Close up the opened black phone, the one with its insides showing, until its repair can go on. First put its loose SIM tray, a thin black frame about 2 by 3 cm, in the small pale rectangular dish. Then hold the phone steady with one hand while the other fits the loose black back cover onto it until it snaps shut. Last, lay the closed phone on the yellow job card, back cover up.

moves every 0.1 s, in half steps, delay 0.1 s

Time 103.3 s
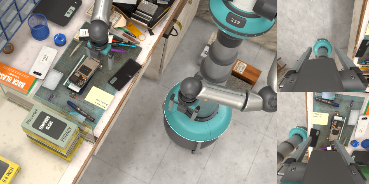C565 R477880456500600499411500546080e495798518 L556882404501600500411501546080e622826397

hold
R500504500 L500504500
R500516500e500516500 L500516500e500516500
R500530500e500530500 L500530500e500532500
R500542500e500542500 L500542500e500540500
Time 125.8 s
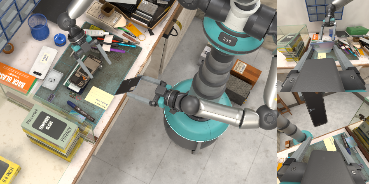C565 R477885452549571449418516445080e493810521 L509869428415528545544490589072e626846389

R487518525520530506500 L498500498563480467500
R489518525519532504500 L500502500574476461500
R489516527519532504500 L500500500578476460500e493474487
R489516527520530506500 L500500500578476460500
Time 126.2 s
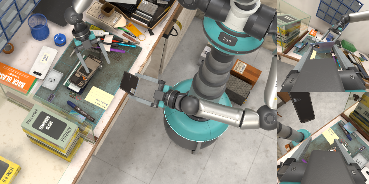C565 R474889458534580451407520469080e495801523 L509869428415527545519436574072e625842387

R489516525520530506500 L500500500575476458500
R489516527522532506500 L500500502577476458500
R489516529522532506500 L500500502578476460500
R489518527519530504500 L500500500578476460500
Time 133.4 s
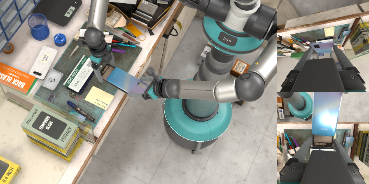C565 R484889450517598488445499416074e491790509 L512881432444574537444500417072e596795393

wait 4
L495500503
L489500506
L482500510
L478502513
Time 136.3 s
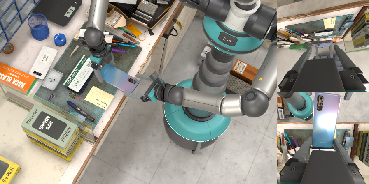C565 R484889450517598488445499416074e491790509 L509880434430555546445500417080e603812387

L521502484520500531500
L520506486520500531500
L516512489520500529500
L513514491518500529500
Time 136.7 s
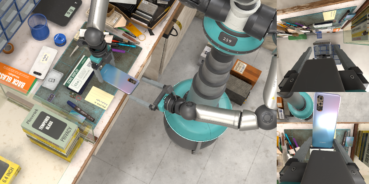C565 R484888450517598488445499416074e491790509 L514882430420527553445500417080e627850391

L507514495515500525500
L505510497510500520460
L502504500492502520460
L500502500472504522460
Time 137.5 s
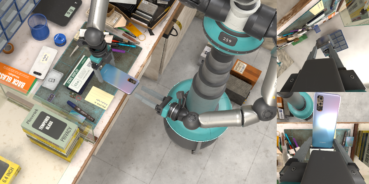C565 R484889450517598488445499416074e491790509 L515884429417510555449446433033e631865405

L500500500431508544500
L500498500431508544500
L500500500434508546500
L500500500435510544500e498508513
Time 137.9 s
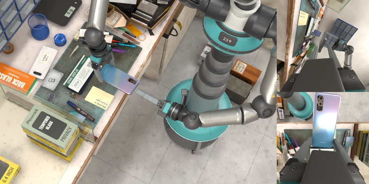C565 R484888450517598488445499416074e491790509 L515884429417510555472407475033e631869409

L500500500446508535500
L500500500460504526500
L500500502480502512500
L500498500
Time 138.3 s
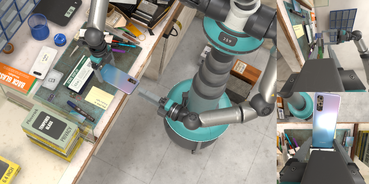C565 R484888450517598488445499416074e491790509 L515884429417511555491401506033e630870410

L500500498500500500500
hold
hold
hold
L484502511
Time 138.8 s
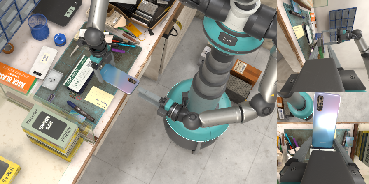C565 R484889450517598488445499416074e491790509 L515884429417511555491401506033e630869410

L466506525
L448508535
L437510541
L435510542
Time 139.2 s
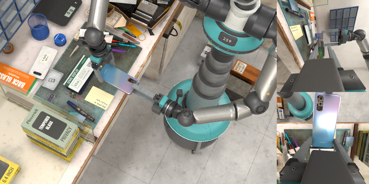C565 R484888450517598488445499416074e491790509 L507885435417510555491401505033e620870415

L443510540
L459508529
L473506518498500500466e473492509
L485502509
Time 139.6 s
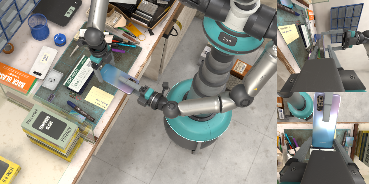C565 R484889450517598488445499416074e491790509 L495887442417510555491401506033e610868420

L495502503
L498500500
hold
hold
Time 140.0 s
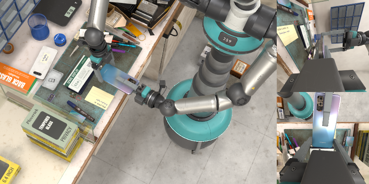C565 R484889450517598487445499416074e491790509 L494887443417510555492401506009e609868420

hold
hold
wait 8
L500502500500500498521
hold
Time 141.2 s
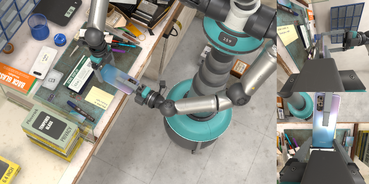C565 R484889450517598488445499416074e491790509 L494888443417510555491401506012e609868420

hold
hold
hold
hold
L507498495
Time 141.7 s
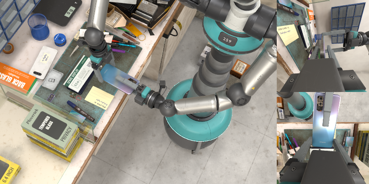C565 R484888450517598488445499416074e491790509 L494888443417511555491401506030e609868420

L522496485
R496500503 L538494476
R489500508 L551494467
R480502512 L558494462
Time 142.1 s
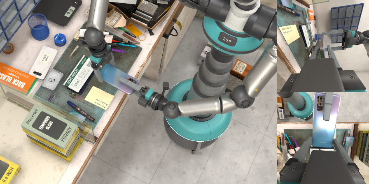C565 R483889450517598488445499416074e491791509 L499887440417511555491401506030e614869417

R475504515502504500500 L561492459
R478508511502512500500 L554492465
R484510501502520502500 L544494473e541498482
R488512492502528502500e496494482 L527496482e526496487
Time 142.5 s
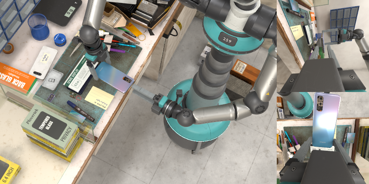C565 R478890453517598487440500420074e491793510 L512885431417511555491401506030e628870411

R495514485502534502500
R496514482502536502500
R499514484502536502500
R498514482502536502500 L500500500
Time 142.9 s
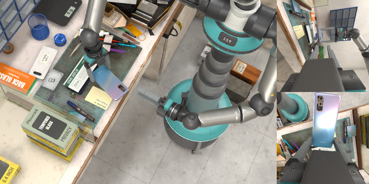C565 R477893450512598486421501438074e490791504 L515885430417511555491401506030e630869411

R499514484502536502500
R497514484502536502500e498488460
R497516484502536502500
R496520482502536502500
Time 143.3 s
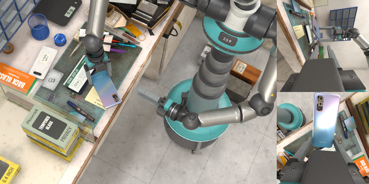C565 R476897447507599486409501459074e490789498 L515885430417511555491401506030e630869411

R497524484502536502500
R497530486502536502500
R497534484502534502500
R497532486502530502500
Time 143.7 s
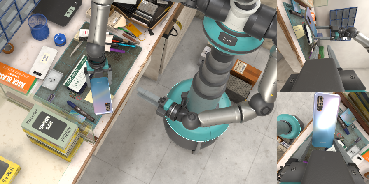C565 R476903442502599487401500489074e490789485 L515885430417511555491401506030e629869411

R500526490502526502500
R498516492500516502500
R499506496
hold
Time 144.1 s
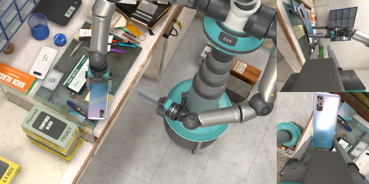C565 R475909440499599489400499505074e490791478 L515885429417511555491401506030e629869411

hold
hold
hold
R500504500e502502498 L500504500e502506500
R500516500e501514496 L500518500e502520500
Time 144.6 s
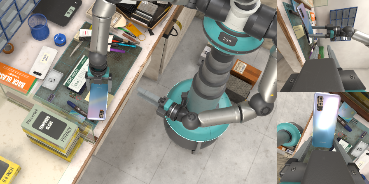C565 R475909440499599489400499505074e490791478 L515885430417511555491401506030e629870411

R500530500e500528500 L500532500e502532500
R500534500e500534502 L500534500e502536500
R500526500e500526502 L500526500e502528500
Re500512502 L500512500e502514500
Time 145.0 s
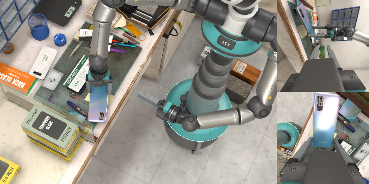C565 R475916440499599489400499505074e491798478 L515892429417511555491401506030e630877411

R500500500 L500502500e500502500
Le500498500
hold
hold
R505504513
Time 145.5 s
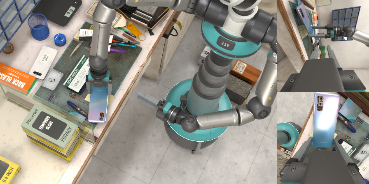C565 R475916440499599489400499505074e491798478 L515892429417511555491401506030e630877410

R508510529
R511514543
R512518549500498500500
R511522543
